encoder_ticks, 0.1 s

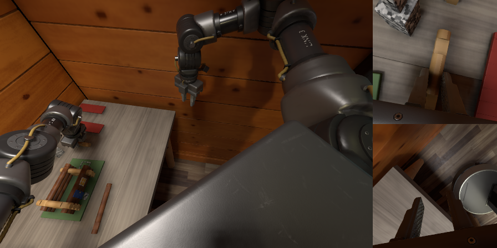R joints 103 39 -115 106 -72 6 45, 509 -299 1007, 0 0 -100, -94 -34 0, 36. L joints 73 -5 -129 18 -58 6 -3, 708 234 823, 25 28 -93, 76 -65 0, 20. Torso joints 817. Base. Camera 111 -39 1502, 49 -30 -82, -53 -85 0
3224,2497,745,3251,1230,2114,2564,36,2880,1986,577,2247,1393,2116,2012,20,817,0,0,2048

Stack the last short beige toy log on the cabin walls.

3226,2497,746,3253,1229,2115,2566,36,2938,2070,690,2443,1344,1983,2041,14,815,0,0,2048
